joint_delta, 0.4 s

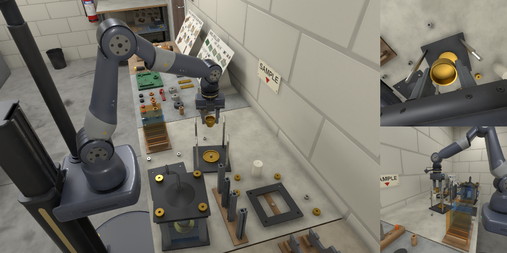R joints -10 30 85 0 65 -64, 502 81 1030, 0 0 -100, 96 -26 0, 45. Torso joints 535. Base. Camera 257 -685 1652, 16 76 -63, 97 -24 -5

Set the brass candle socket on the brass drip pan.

R559516564494422423490 B500500500
